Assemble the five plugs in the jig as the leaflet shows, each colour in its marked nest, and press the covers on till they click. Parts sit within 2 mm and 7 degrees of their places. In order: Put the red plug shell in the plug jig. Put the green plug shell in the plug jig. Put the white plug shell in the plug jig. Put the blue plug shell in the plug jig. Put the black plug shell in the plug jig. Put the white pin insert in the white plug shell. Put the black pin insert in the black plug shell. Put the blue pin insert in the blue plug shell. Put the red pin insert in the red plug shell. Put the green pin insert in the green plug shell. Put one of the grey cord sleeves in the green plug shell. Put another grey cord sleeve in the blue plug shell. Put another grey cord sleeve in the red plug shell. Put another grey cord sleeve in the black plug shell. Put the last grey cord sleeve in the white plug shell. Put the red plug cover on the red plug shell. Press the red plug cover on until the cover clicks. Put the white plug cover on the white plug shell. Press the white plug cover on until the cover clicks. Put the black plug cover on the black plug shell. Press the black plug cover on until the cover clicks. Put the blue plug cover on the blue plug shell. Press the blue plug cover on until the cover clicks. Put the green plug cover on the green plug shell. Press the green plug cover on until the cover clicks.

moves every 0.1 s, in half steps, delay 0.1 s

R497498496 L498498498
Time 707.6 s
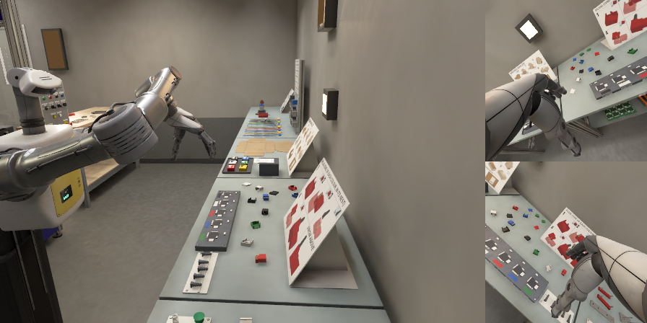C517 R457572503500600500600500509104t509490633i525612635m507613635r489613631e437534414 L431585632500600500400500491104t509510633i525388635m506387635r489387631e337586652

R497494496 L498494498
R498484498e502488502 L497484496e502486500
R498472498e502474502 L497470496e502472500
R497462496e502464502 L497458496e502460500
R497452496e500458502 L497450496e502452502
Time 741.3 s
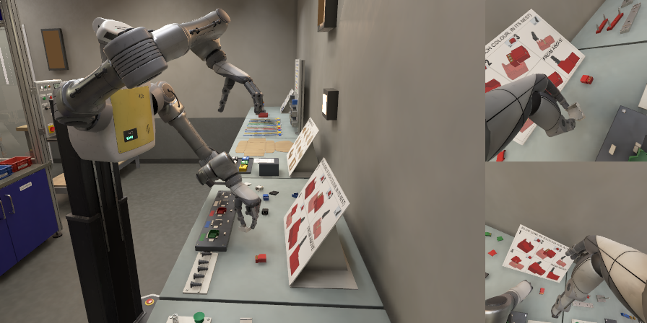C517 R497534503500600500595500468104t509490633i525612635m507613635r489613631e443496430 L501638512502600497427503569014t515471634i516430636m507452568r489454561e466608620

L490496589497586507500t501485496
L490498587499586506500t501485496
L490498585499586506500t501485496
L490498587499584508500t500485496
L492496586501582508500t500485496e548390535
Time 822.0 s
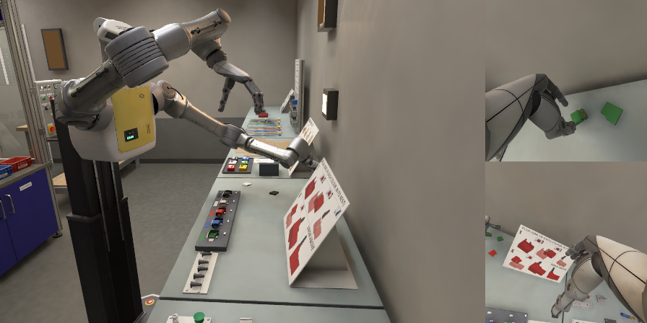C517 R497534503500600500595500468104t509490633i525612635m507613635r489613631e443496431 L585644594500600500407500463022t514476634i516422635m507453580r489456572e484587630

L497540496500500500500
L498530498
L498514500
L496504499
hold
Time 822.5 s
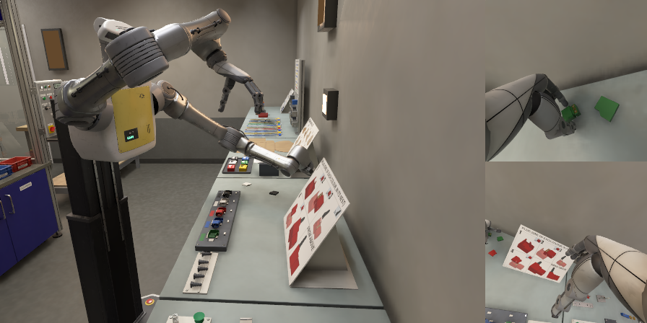C517 R497534503500600500595500468104t509490633i525612635m507613635r489613631e443496431 L585651593500600500407500463022t514476634i516422635m507453580r489456572e483589628

hold
Lt500499500i500502500
Lt501496500i500505500
hold
Li500505500
Lt500497501i500505500
Li500505500
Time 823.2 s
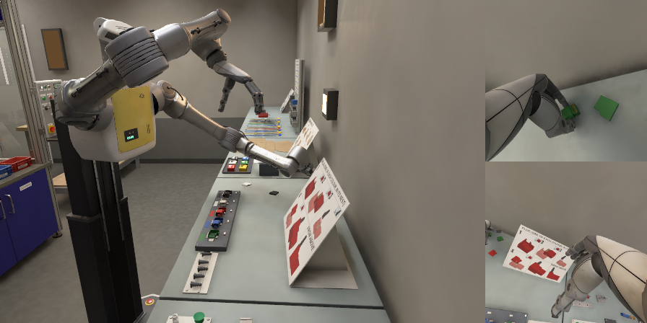C517 R497534503500600500595500468104t509490633i525612635m507613635r489613631e443496431 L585651593500600500407500463015t515472634i516427635m507453580r489456572e483589628

Lt500497500i500505500
Lt500498499i500502499
Lt501490497i501509497m500500499r500500498
Lt502482495i503516495m500500497r500500497
Lt502478493i503520493m500500496r500500497
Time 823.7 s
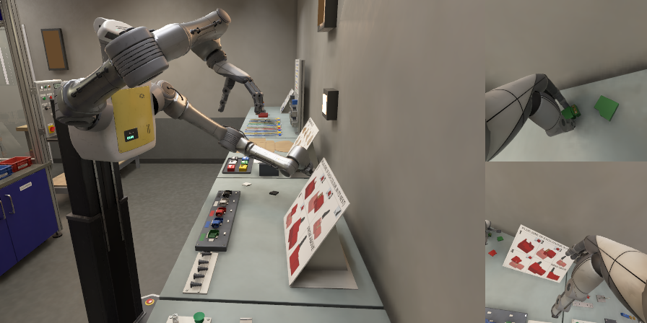C517 R497534503500600500595500468104t509490633i525612635m507613635r489613631e443496431 L585651593500600500407500463012t515470634i516431635m507453579r489456570e483589628

Lt502479494i503520493r500500497
Lt502479494m500500497r500500497
Lt502480494m500500497r500500497
Lt501480494m500500497r500500497
L498494498t501480494m500500497r500499497
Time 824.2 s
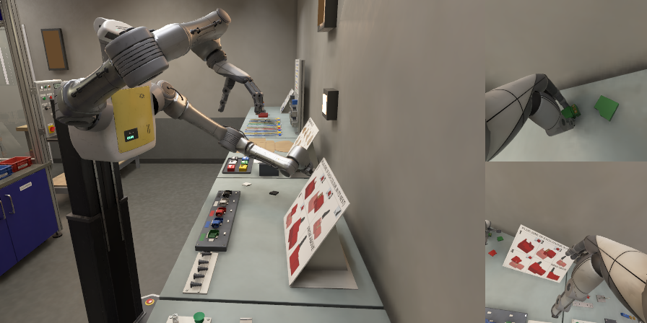C517 R497534503500600500595500468104t509490633i525612635m507613635r489613631e443496431 L585651593500600500407500463011t515469634i516431635m507453574r489456566e483589628

L498474498t501480494m500500497r500499497
L496452499500504500500t501480494m500500497r500499497
L487440492500518500500t501480494m500500497e506476534
L473438482500534500500t501480494m500499498r500499498
L447456460500556500500t501480494m500499498
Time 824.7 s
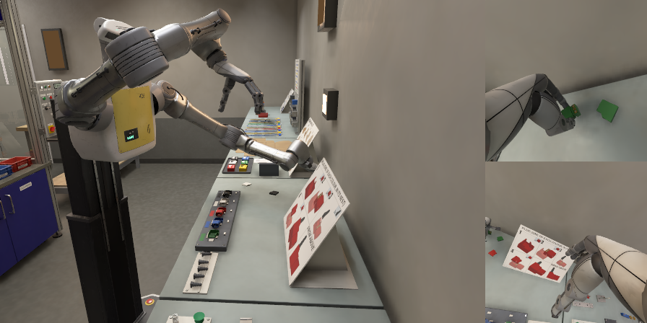C517 R497534503500600500595500468104t509490633i525612635m507613635r489613631e443496431 L583641592500600500404500472011t515469634i516431635m507453569r489455561e483585636

L421478440500572502500t501480494r500498499
L407492430500580502500t501480494
L405496427498582502500t501480494e486476549
L403498427498584502500t501480494e495466541
L405500427498584502500t501480494
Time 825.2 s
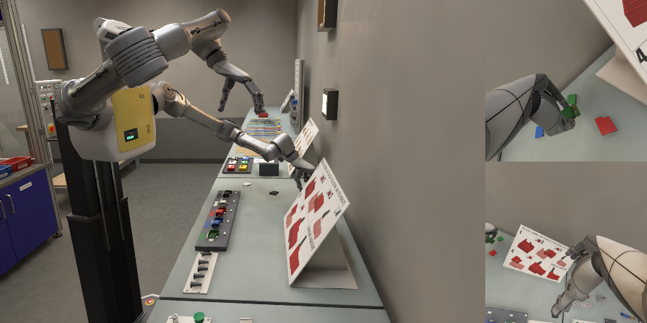C517 R497534503500600500595500468104t509490633i525612635m507613635r489613631e443496430 L561636575501600501408500540011t515469634i516431635m507452568r489453560e477580651

L405500427497582505500t501480494
L405498427497582505500t501480494
L405496427498584502500t501480494
L403498427498584502500t501480494
L403498427498582502500t501480494
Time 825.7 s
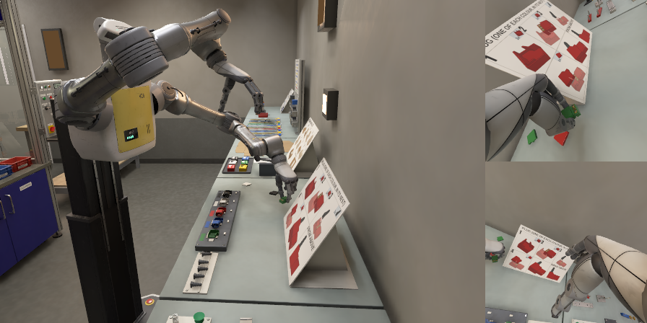C517 R497534503500600500595500468104t509490633i525612635m507613635r489613631e443496430 L536637555501600501463500593011t515469634i516431635m507452568r489453560e483570652

L402496425499582504500t501480494
L404496425501582504500t501480494
L404498425500584502500t501480494
L402498425500584502500t501480494
L404496425501582504500t501480494
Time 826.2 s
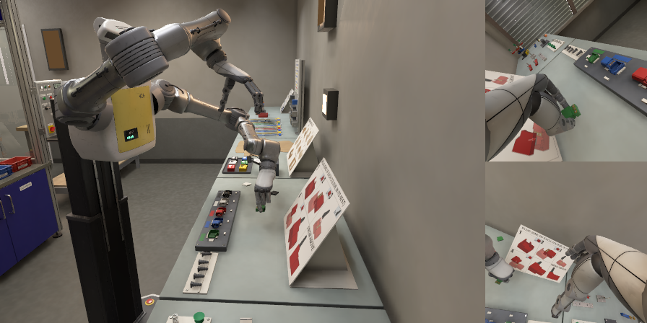C517 R497534503500600500595500468104t509490633i525612635m507613635r489613631e443496431 L510637535501600500540499592011t515469634i516431635m507452568r489453560e493567635

L404496425501582504500t501480494
L404496425500584502500t501480494
L404496425500584502500t501480494
L405498427500582502500t501480494
L412498432500574500500t501480494
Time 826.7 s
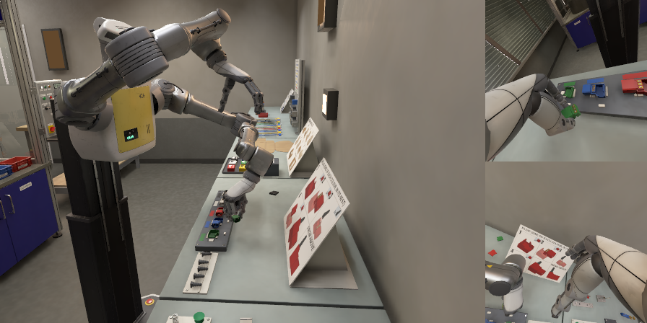C517 R497534503500600500595500468104t509490633i525612635m507613635r489613631e443496431 L485637515500600500593500537011t515469634i516431635m507452568r489453560e499570602

L421498440502564500500t501480494
L442500459502544500500t501480494
L461502474500524500500t501480494
L478504487500512500500t501480494
L489504496t501480494
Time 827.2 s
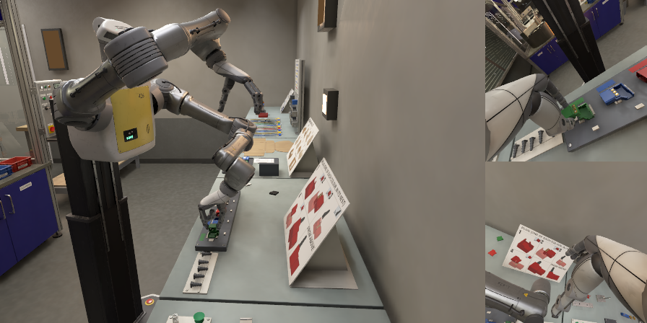C517 R497534502500600500595500468104t509490633i525612635m507613635r489613631e443496431 L469637503500600501600500494011t515469634i516431635m507452568r489453560e496571582

Lt500480494
L498500502t500480494
Lt500480494
Lt500480494
Lt500480494
Lt500480494
Lt500480494
Lt500480494
Lt500480494
L501500504t500480494
Lt500480494
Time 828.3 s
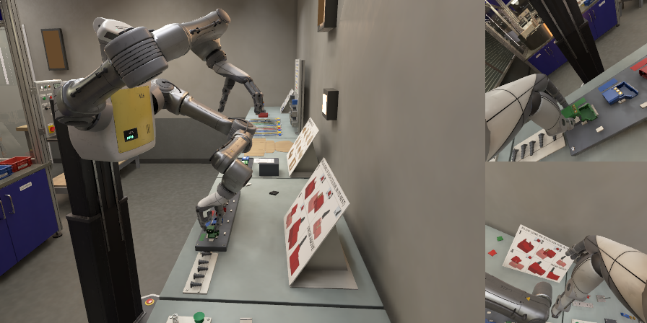C517 R497534503500600500595500468104t509490633i525612635m507613635r489613631e443496430 L468638503500600501600500493011t515469634i516431635m507452568r489453560e496571582

Lt500480494i504520493
Lt500480494
Lt500480494
L498504500t500480494
L498512502t500480494e499502496
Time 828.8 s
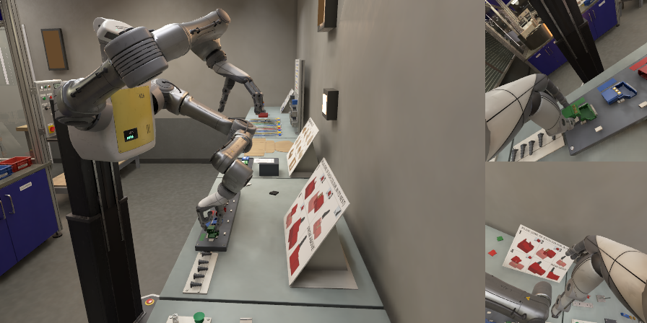C517 R497534503500600500595500468104t509490633i525612635m507613635r489613631e443496431 L468638503500600501600500493011t515469634i518431635m507452568r489453560e496571582

L497516505t500480494e497506496
L499514504t501480494e497506496
L498512502t501480494
L498510500t501480494
L498510500t501480494
